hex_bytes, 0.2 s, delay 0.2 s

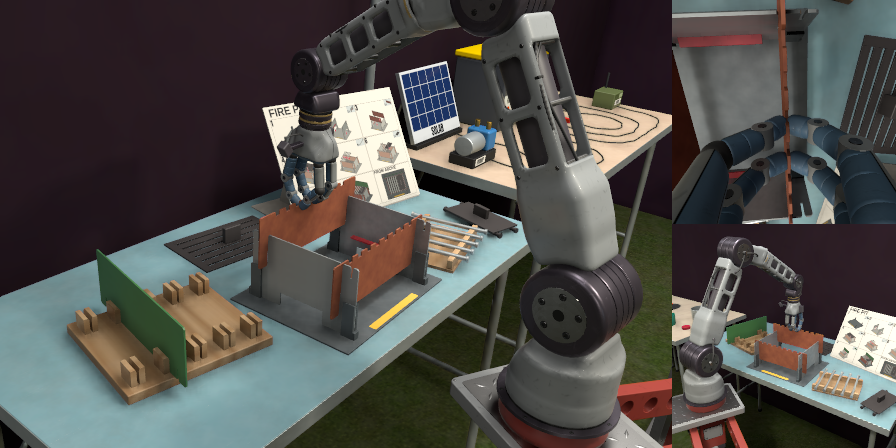R -22 508 1193, -4 100 4, -80 -5 60, 0, tips 18 -3 145, 18 9 146, -18 10 145, -18 -2 144. Base. Camera 681, 3 42 91, 100 -6 0

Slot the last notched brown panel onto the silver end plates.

7FF7F989F800800800FFF800800800800800800800800800800800800800800800
